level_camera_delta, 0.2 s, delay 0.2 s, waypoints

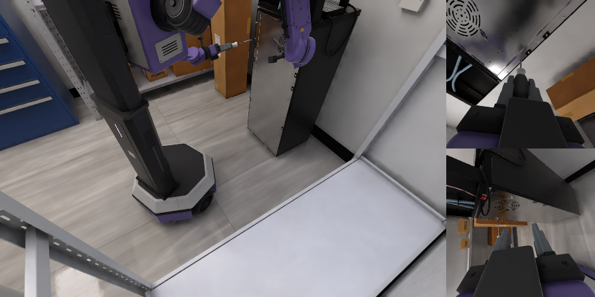R 279 416 844, 23 50 83, 39 74 -55, 47. L 10 544 1230, 86 0 51, -42 57 71, 29. Base. Camera 1312, -2 76 65, 100 3 0

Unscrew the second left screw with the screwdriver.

R501501501499500500500 L498499499481499488490 B500500500
